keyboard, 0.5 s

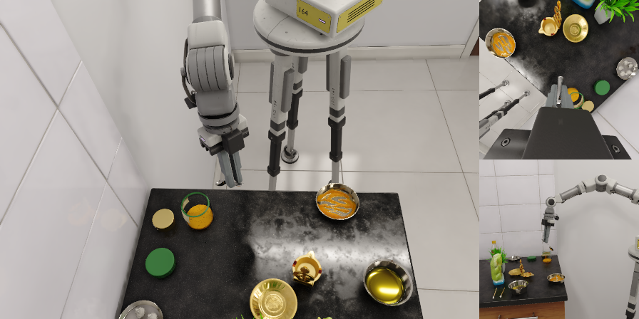R -64 619 412, 6 98 -19, -81 -6 -58, 7. Camera 1677, -7 80 59, 100 8 0

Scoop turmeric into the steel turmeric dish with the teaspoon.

> a39 r19 s5 k12 e15 l6 x7
